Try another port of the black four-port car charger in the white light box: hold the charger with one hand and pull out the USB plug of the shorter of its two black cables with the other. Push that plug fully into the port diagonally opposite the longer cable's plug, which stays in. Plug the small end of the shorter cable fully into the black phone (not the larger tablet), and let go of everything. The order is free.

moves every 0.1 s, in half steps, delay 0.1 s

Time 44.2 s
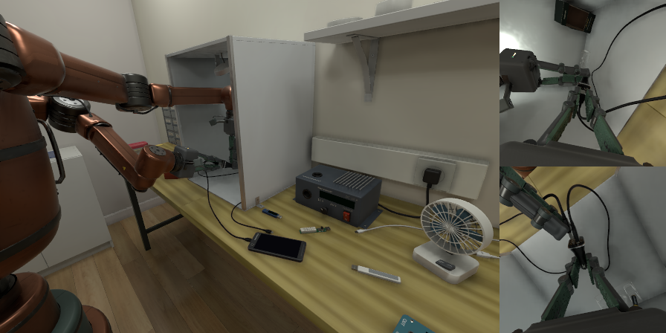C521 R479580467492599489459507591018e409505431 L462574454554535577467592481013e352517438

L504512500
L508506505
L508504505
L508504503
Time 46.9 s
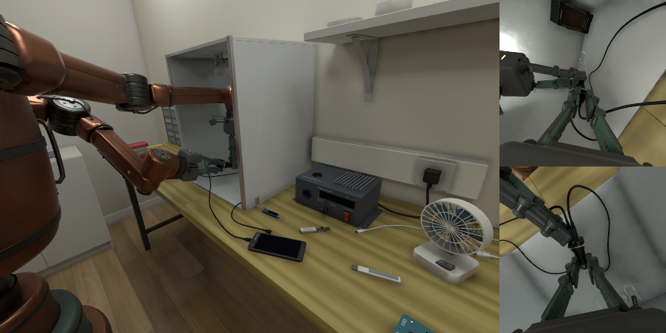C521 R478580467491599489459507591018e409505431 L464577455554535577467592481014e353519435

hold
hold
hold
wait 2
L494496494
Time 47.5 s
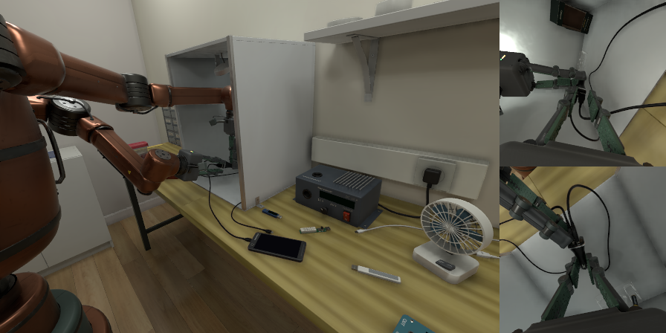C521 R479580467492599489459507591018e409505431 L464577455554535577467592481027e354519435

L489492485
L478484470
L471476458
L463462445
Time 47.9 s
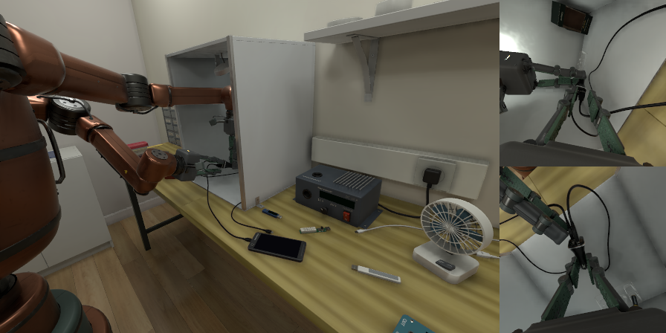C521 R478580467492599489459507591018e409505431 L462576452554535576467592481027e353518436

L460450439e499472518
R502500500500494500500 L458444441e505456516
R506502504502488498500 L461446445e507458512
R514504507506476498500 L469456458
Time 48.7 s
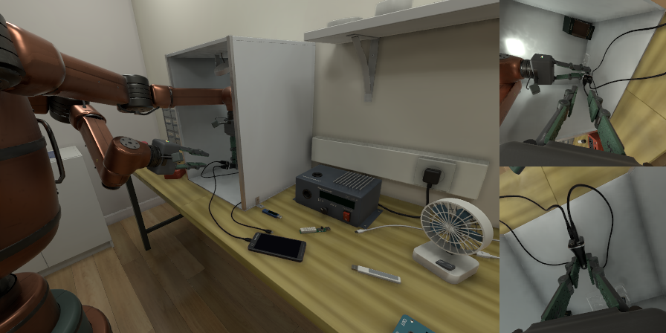C521 R482581469495600492442504581018e410506431 L452563438554535576467592481027e353510441

R523506516512456497500e504498498
R525508516512456497500e510498499
R525508516510456497500e512498499
R525508516510456495500
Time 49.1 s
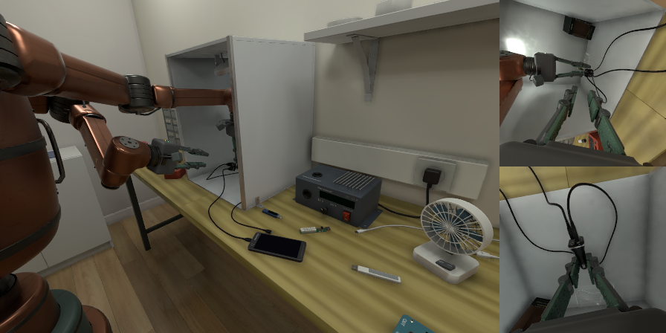C521 R486583471499600498423500564018e411506431 L452563438554535577467592481027e353510440

R523506516510456495500
R523506518512456495500
R523506516512456497500
R523508516512456497500
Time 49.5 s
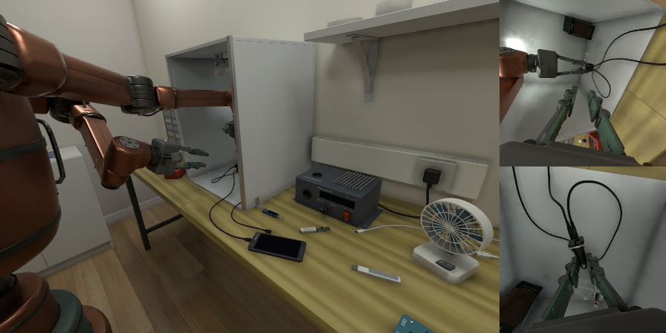C521 R490584474501600504410499543018e413507430 L452563438554535577467592481027e353510441

R523508516510456497500
R523508516510456495500
R523506516510456495500
R521508513510460497500
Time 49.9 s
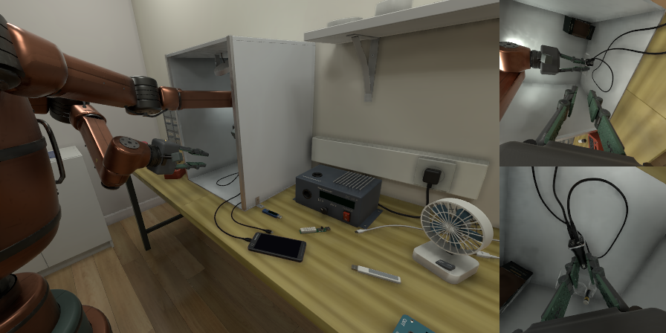C521 R494586477501599511402499518018e417508429 L452563438554535577467592481027e353510441

R519512513510464497500
R515520509508474497500
R510526507506482498500
R504528502e512506495
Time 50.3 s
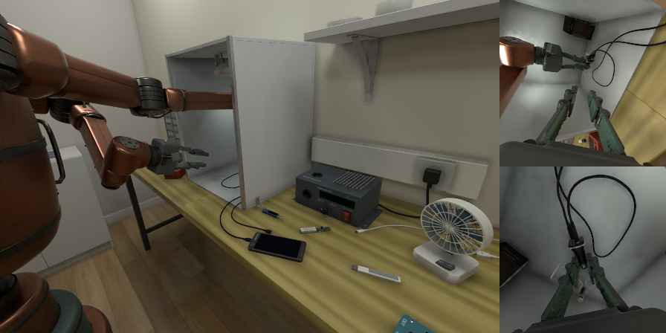C521 R497588479500599516400501499018e421509428 L452563438554535577467592481027e353510441

R500526500
R500516500
R500508500
hold
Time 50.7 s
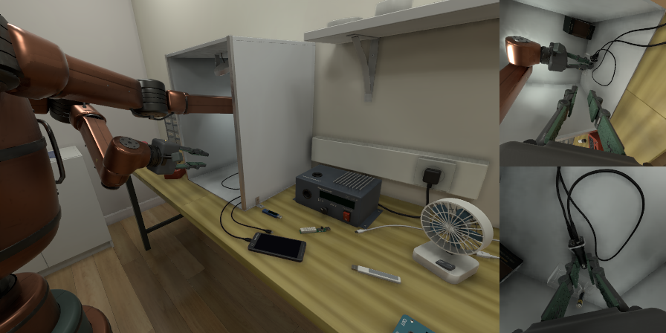C521 R498592479500599517400501496018e422510427 L452563438554535577467592481027e353510441

hold
hold
R498498500500500500514
hold
hold
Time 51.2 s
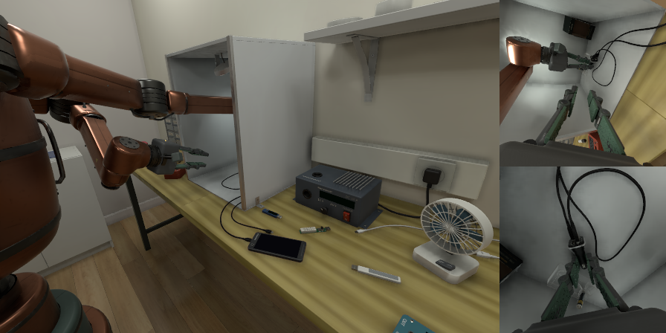C521 R498592479500599517400501496019e423510427 L452563438554535577467592481027e353510441

hold
hold
hold
R500488498
R498476494
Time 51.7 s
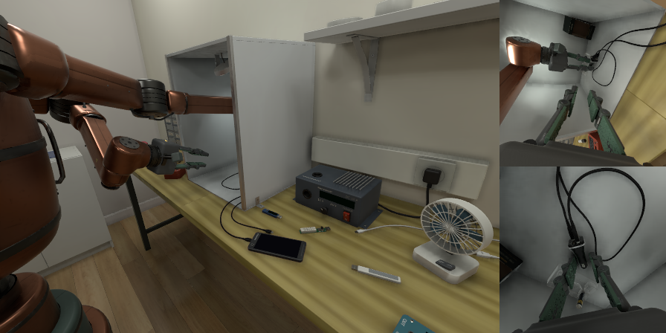C521 R497592479500599517400501496032e422510427 L452563438554535577467592481027e353510441

R497458492498504500500
R493450489496510500500
R489454487494522502500
R481468485492532503500
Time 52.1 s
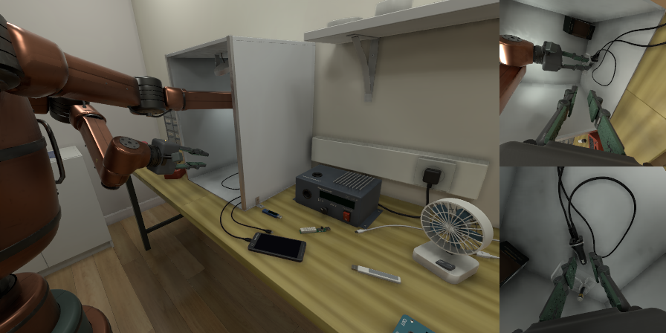C521 R497586478501599516400501499032e420508428 L452563438554535577467592481027e353510441

R479478485490540503500
R475484484488542503500
R475486486488544503500
R475486484488544503500
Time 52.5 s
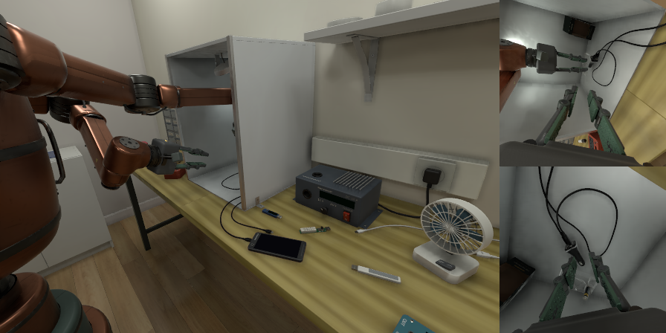C521 R493582476502599510402499521032e416507430 L452563438554535577467592481027e353510440

R475486484490544505500e484488505
R477486486490542503500
R481486489492536503500
R485490491494526504500
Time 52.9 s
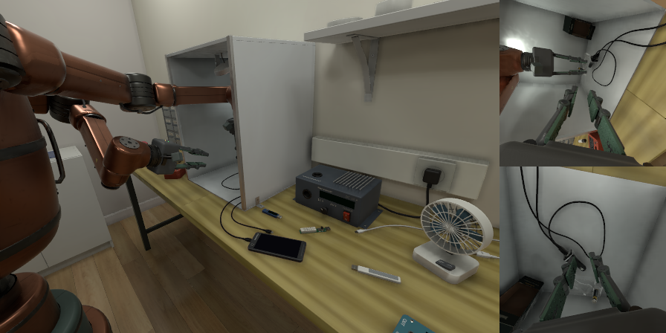C521 R490580473501600504411499545032e412505431 L452563438554535577467592481027e353510440

R490494493496514502500
hold
hold
hold
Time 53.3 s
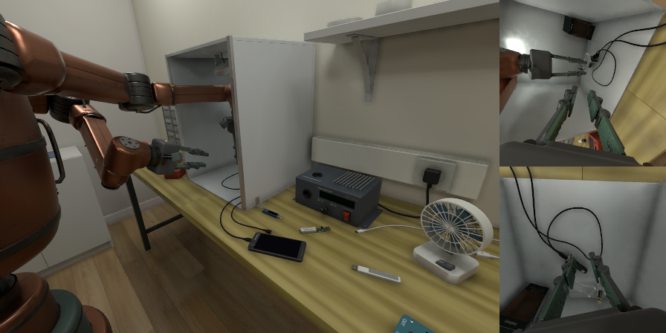C521 R488579472500600501415500553032e411505431 L452563438554535577467592481027e353510440

hold
hold
hold
hold
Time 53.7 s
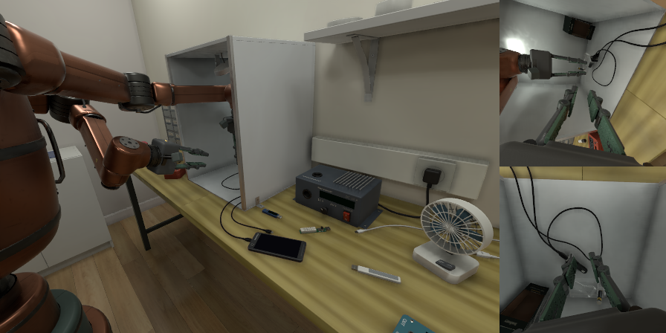C521 R488579472500600501415500553032e411505431 L452563438554535577467592481027e353510440

hold
hold
hold
hold
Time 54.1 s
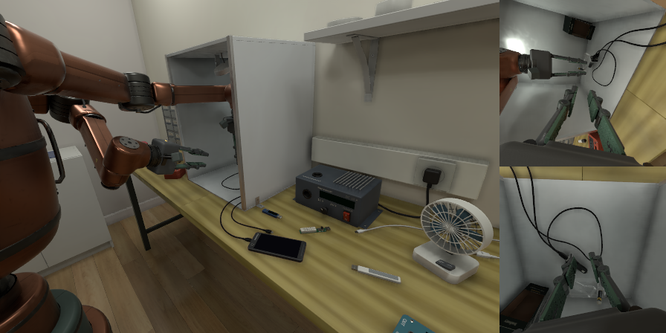C521 R488579472500600501415500552032e411505431 L452563438554535577467592481027e353510440

done
